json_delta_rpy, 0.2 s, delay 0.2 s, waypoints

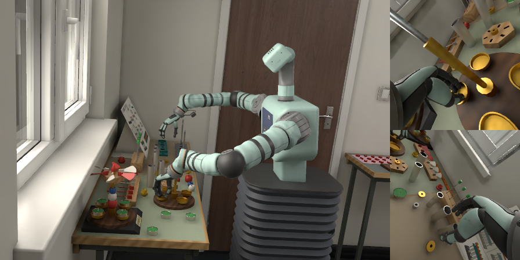R 499 -384 163, 0 -1 -100, 91 43 0, 51, tips 13 8 105, 20 71 106, 6 71 105. L 515 92 37, 0 0 -100, -88 48 0, 10, tips 12 -28 104, 20 -50 104, 5 -49 104. Base. Camera 532 1634 689, -8 -97 -23, -99 6 9

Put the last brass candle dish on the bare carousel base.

{"right": {"position": {"x": 3.6, "y": -0.1, "z": -1.2}, "rotation": {"roll": -0.1, "pitch": 0.1, "yaw": 0.1}, "grip": 0.64, "thumb": {"thumb_x": 0.3, "thumb_y": 0.3, "thumb_z": 0.0}, "index": {"index_x": 0.1, "index_y": 0.0, "index_z": 0.2}, "middle": {"middle_x": -0.1, "middle_y": -0.2, "middle_z": 0.0}}, "left": {"position": {"x": -10.0, "y": 12.2, "z": 23.2}, "rotation": {"roll": -0.2, "pitch": 0.3, "yaw": 0.0}, "grip": 0.31, "thumb": {"thumb_x": 0.4, "thumb_y": 6.5, "thumb_z": 0.6}, "index": {"index_x": 1.0, "index_y": -9.8, "index_z": 1.8}, "middle": {"middle_x": 0.1, "middle_y": -14.2, "middle_z": 3.2}}, "base": {"forward": -0.1, "left": 0.3, "turn_left": 0.0}}
